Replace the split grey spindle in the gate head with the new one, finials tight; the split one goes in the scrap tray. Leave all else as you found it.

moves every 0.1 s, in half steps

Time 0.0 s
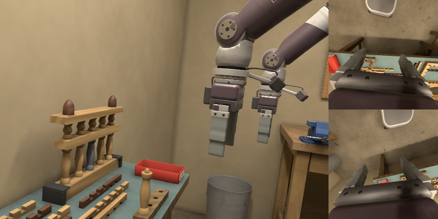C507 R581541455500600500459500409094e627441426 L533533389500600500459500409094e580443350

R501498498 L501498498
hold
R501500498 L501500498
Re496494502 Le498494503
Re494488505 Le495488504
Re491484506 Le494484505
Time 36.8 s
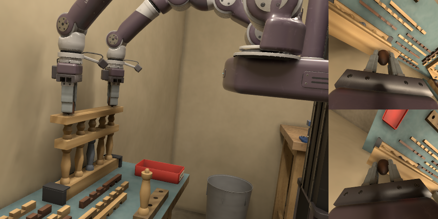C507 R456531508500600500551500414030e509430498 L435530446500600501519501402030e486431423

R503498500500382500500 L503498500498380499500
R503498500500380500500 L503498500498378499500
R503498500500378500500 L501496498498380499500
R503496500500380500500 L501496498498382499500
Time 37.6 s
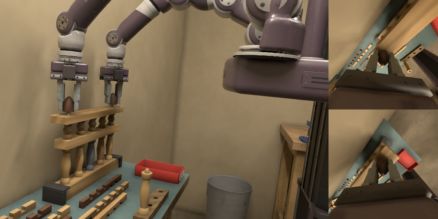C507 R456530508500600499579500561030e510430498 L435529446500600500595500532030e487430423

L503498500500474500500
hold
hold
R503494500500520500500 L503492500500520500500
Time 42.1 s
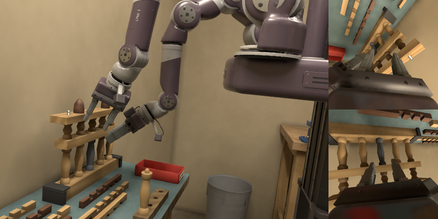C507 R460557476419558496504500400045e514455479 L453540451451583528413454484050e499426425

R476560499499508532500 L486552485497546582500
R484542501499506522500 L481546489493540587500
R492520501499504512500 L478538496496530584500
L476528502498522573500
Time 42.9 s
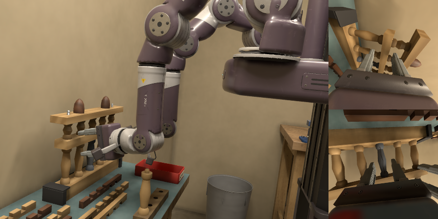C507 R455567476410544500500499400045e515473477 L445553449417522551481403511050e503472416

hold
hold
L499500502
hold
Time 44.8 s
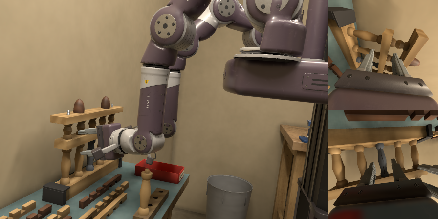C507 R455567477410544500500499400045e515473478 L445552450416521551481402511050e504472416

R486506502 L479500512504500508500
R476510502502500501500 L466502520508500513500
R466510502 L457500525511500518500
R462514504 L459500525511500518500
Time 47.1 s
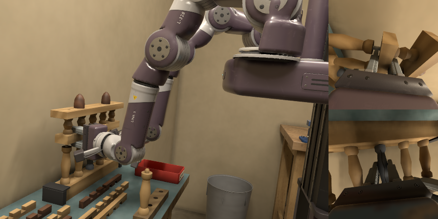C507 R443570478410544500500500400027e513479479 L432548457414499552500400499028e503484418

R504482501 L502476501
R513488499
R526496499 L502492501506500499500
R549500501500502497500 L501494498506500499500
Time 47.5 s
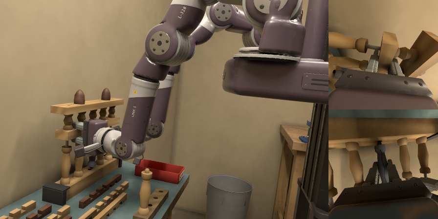C507 R446568478410544500500500400027e513476479 L432546457414499552500400498028e502481418

R566498504502502491500
R583498516502502474500 L503494500506500499500
R590500529503502455500
R596502541503506435500
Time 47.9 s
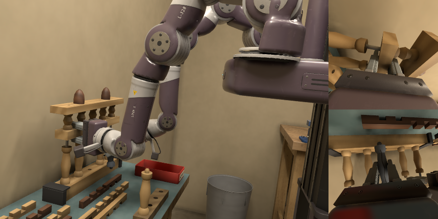C507 R462568481419559502498501400027e514466480 L432546457415499552500400497028e502481418

R603502549500508423500
R606502548496512418500
R609504548492514417500
R609512548489518417500
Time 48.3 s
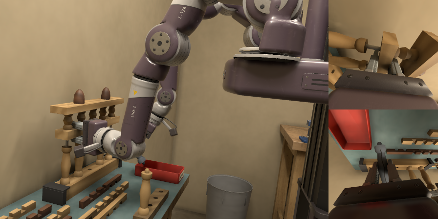C507 R483570491463593504492501400027e513447488 L432546457415499552500400497028e502481418

R609518548486520418500 L503496500506500499500
R604522541485522422500
R593522536484522431500
R571518528489520447500
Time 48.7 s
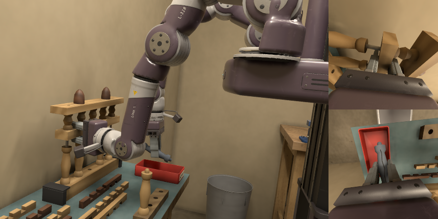C507 R503574499516599495477499403027e510450499 L432546457415498552500400497028e502482418

R547512517493514462500
R524504508
R510500503499502494500
hold
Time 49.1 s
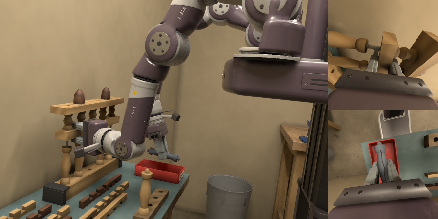C507 R510576502532594490471500404027e509455503 L432546457415498552500400497028e502482418

hold
hold
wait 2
R500518497
R497538498500502500500
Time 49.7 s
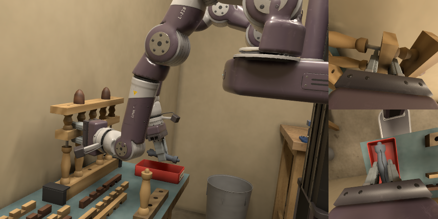C507 R509579501533594490470500404027e509457503 L432546457415499552500400497028e502482418

R500554497
R498558499500502500500
R501548498
R501532498499500502510e511538495
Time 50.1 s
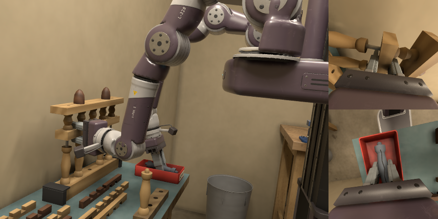C507 R508590501533594489469500405031e509469503 L432546457414498552500400497028e503482418

R503516500e511520498
hold
R501498498502500501500
hold
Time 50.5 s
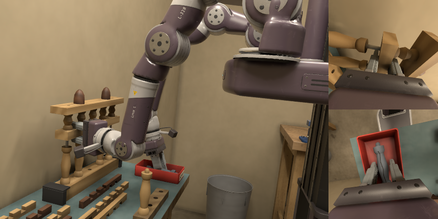C507 R508591501533594489469500405037e510471503 L432546457415498552500400497028e502482418

hold
hold
R503488500
R502478501
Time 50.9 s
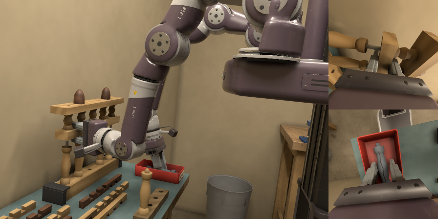C507 R508590501532594489469500405037e510470502 L432546457415498552500400497028e502482418

R500458500
R500442497500498503500
R499434487502492514500
R496436475505486526500
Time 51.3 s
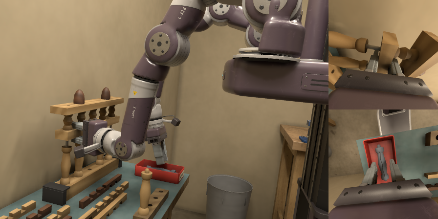C507 R508578500526596492473499404037e511458501 L432546457415498552500400497028e502482418

R490452466507482538500
R484470458506478542500
R484478461506480539500
R492486477505488524500e546490472
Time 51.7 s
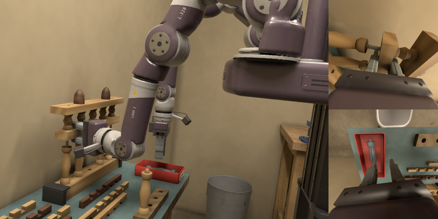C507 R505572492499600499487499401037e516446493 L432546457415498552500400497028e502482418

R500494493503496510500
R502498501
hold
hold
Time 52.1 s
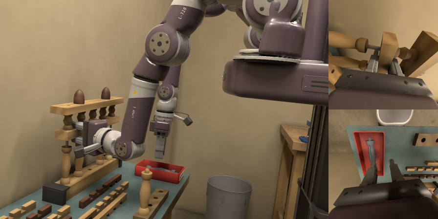C507 R505572492497600500488499401037e520446491 L432546457415498552500400497028e502482418

R500498493501498506512
R491494478503492520500
R482492467504486532500
R481490459503484537500
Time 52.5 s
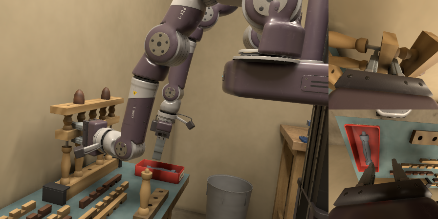C507 R502571488481598501495500400049e531448487 L432546457415498552500400497028e502482418

R476492445503482547500
R466494428499476559500e472518457
R467494416496470566500e464540454
R472494410493464564500e473562455
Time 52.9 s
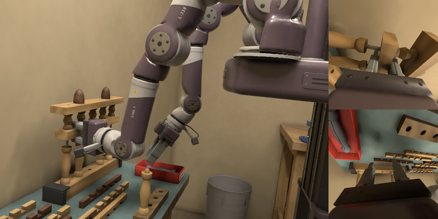C507 R495570473444582494513501401049e530452478 L432546457415498552500400496028e502482418

R485498405490454557500
R497498399486444549500
R511500394483436540500
R522506389481432533500
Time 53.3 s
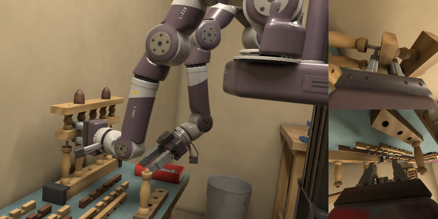C507 R494570451430558460551502414049e530466474 L432545457415498552500400497028e502482418

R529510393481430523500
R536514397481430516500
R534514416486440509500
R530512442489458505500
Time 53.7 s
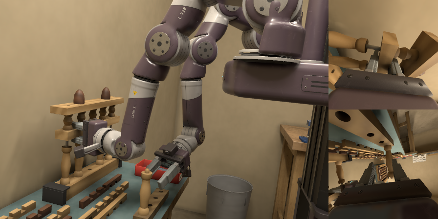C507 R500572432450545426583500444049e529477475 L432546457415498552500400497028e502482418

R518506469493476502500
Re482510501
R504500498500496500500
hold
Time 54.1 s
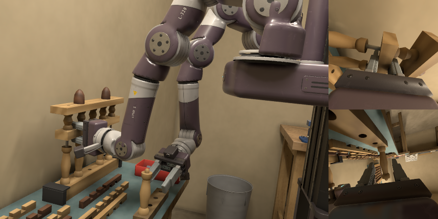C507 R502573429455543422587499450049e527480475 L432546457415498552500400496028e502482418

hold
hold
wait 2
R495502489
R488506476499500502497
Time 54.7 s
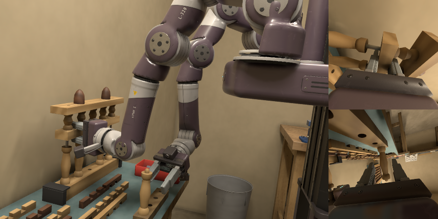C507 R501574427455543422587499450049e527480474 L432546457415498552500400497028e502482418

R480510463
R479512455502502501500
R476508455
R481504461
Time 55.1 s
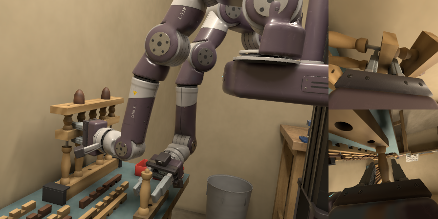C507 R496576419454543422586500450046e527483467 L432546457415498552500400497028e502482418

R489502475
R493500485
R498498493
hold
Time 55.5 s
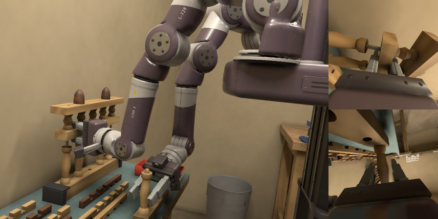C507 R494576416454543422586500449046e527484464 L432546457415498552500400497028e502482418

hold
R502500501500500500460
R502500501500500500460
R503498500500500500460
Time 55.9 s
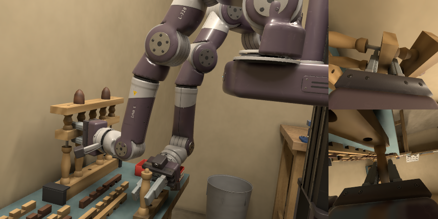C507 R494577416454543422586500449028e527484464 L432546457415498552500400497028e502482418

R504498501500500500490
R503498500500500500490
R503498500500500500490
hold
hold
R502498501
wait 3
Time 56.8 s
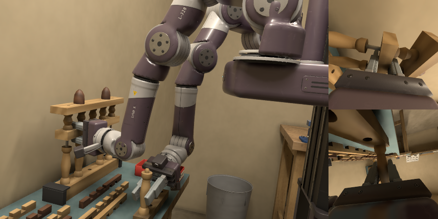C507 R494577416454543422586500449028e527484464 L432546457415498552500400497028e502482418

R503490500
R503482500
R503478500
R505478504
